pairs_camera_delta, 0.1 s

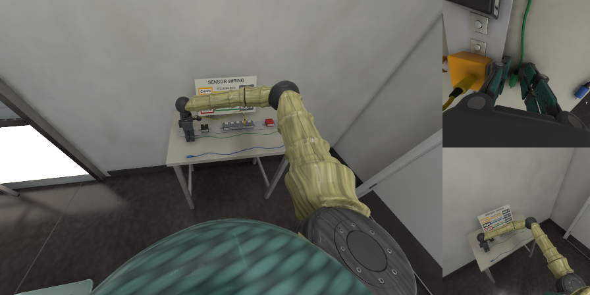R -198 -65 944, 0 68 74, 11 73 -67, 30. Base. Camera 671, 0 -68 -74

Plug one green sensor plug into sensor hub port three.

position x=+0 y=+1 z=+0 rotation rx=+0.0 ry=+0.0 rz=+0.0 grip=-30
